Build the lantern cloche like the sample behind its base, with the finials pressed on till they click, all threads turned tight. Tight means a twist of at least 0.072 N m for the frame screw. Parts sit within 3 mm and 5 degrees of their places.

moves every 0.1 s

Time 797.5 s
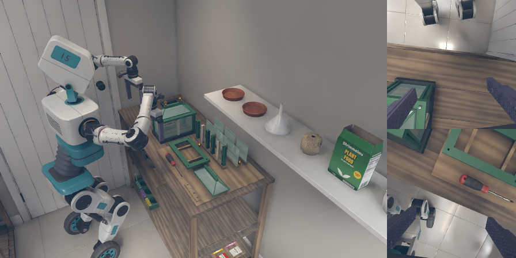C533 R444739594500600500570500429128e437694523 L408732674500600500430500571128e339677700

hold
R500498500 L500498500
R500493500e500493500 L500493500e500493500
R500486500e500485500 L500486500e500485500
R500480500e500480500 L500480500e500480500
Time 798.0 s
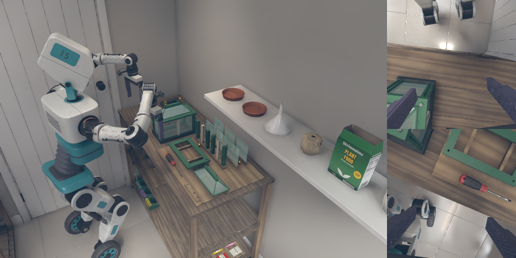C533 R444735594500600500570500429128e437691523 L408727674500600500430500571128e339673699

R500476500e500478501 L500476500e500478499
R500474500e500477501 L500474500e500478499
R500477500e500478500 L500477500e500479500
R500480500e500479500 L500480500e500479500
R500480500e500479500 L500479500e500479500
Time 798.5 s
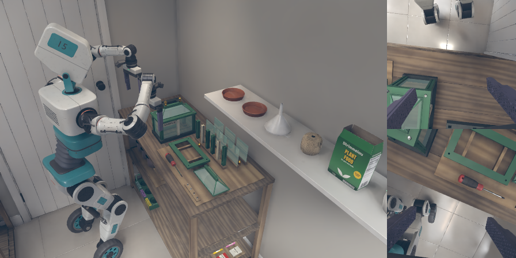C533 R444722594500600500570500429128e437678523 L408714674500600500430500571128e339661699

R500479500e500479500 L500479500e500479500
R500479500e500479500 L500479500e500479500
R500479500e500479500 L500479500e500479500
R500480500e500480500 L500480500e500479500
R500480500e500480500 L500481500e500480500
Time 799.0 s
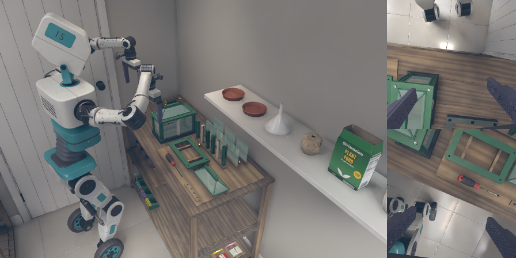C533 R444710594500600500570500429128e437667523 L408703674500600500430500571128e339650699

R500482500e500481500 L500482500e500481501
R500485500e500482499 L500485500e500482502
R500492500e500489499 L500492500e500488502
hold
hold
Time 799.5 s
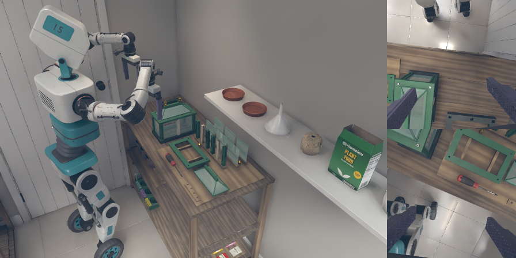C533 R444705594500600500570500429128e437660523 L408698674500600500430500571128e339642700

hold
hold
hold
B500500499
B500500495
B500500489
